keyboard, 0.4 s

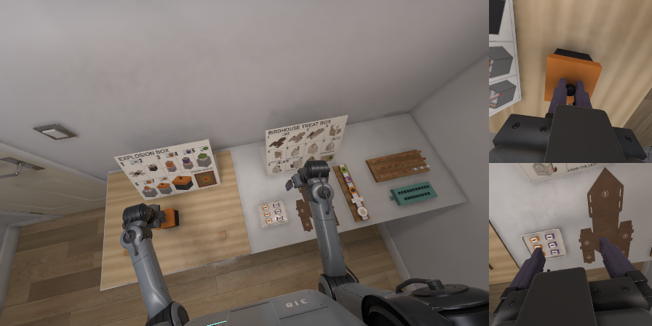R 247 788 198, 0 100 0, 98 0 20, 94. L -387 872 58, 1 100 1, 21 0 -98, 16. Base. Camera 989, 0 93 36, 100 0 0

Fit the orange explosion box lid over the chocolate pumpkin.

L> a1 f14 w1 x16
